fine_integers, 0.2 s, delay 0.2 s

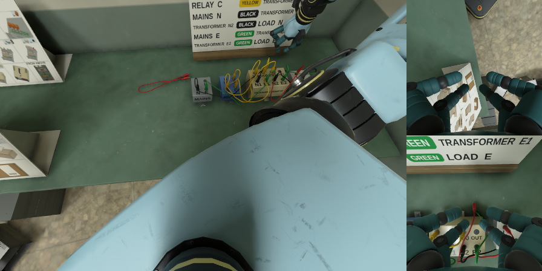R 335 -667 148, 23 -16 -96, -58 -82 0, 32, tips 19 -24 109, 19 24 109, -19 17 131, -19 -17 131. L 460 330 326, 0 0 -100, -67 74 0, 32, tips 19 24 109, 19 -24 109, -19 -17 131, -19 17 131. Base. Head -40 68. Camera 96 -37 595, 29 -25 -93, -64 -76 0
33462,-66720,14819,28873,-9157,4079,3248,1857,-2434,10894,1857,2434,10931,-1857,1662,13116,-1857,-1669,13105,45966,32975,32565,11277,-29294,-18,3198,1857,2394,10942,1857,-2424,10916,-1857,-1680,13135,-1857,1655,13092,0,0,0,-7001,11802

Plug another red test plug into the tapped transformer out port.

33382,-66800,7102,28410,-9981,4275,3252,1857,-2438,10898,1857,2447,10939,-1857,1637,13059,-1857,-1697,13114,45974,32898,32571,11276,-29289,-22,3190,1857,2400,10947,1857,-2438,10925,-1857,-1621,13087,-1857,1600,13053,2,-5,-5,-6993,11802
